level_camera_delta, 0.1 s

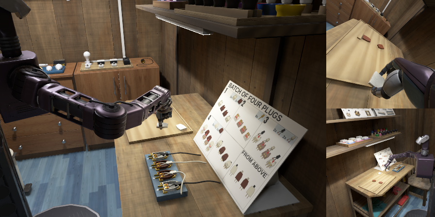R -18 512 933, 1 100 1, 11 -1 99, 20, tips 12 17 104, 13 62 105, 6 37 56, -9 35 50, -18 35 45. Base. Camera 587, -1 42 91, 100 2 0

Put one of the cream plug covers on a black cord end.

R495501435500485500485t500507498i501493499m500500500r500500500l501499501 B500500500
